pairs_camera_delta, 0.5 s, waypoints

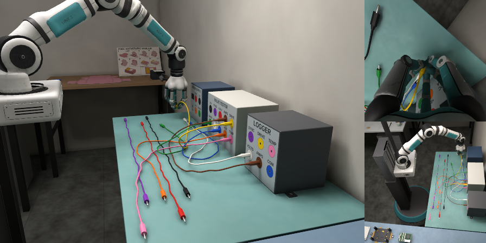R -28 -75 1391, -2 92 38, 100 5 -7, 5, tips 0 -10 143, 12 -4 145, 6 6 142, -5 12 145, -13 -8 145. Base. Camera 393, -1 -96 -29

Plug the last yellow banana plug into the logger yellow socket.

position x=-23 y=-5 z=-85 rotation rx=-3.2 ry=+10.0 rz=-1.1 grip=-5 thumb thumb_x=+0 thumb_y=+10 thumb_z=-6 index index_x=-22 index_y=+9 index_z=-17 middle middle_x=-10 middle_y=-12 middle_z=-11 ring ring_x=+9 ring_y=-23 ring_z=-15 little little_x=+19 little_y=+14 little_z=-14 | base forward=+0 left=+0 turn_left=+0.0
